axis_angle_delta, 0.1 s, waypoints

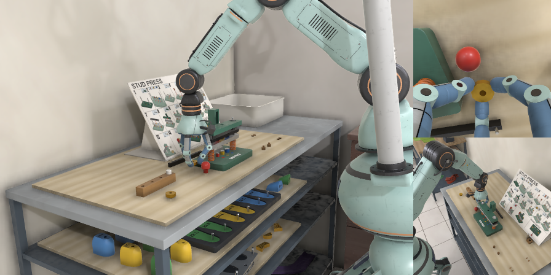R 475 159 45, 0 0 -100, 70 71 0, 22, tips 0 -19 146, 17 10 146, -16 9 146. Base. Camera -269 1158 441, 55 -80 -25, -83 -56 -3

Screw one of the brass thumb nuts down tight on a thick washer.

position: -0.3 0.5 4.5; gripper: 0.8; thumb: 0.0 0.7 -0.3; index: -0.9 -0.7 -0.5; middle: 0.8 -0.3 -0.4
base: 0.0 0.1 0.0
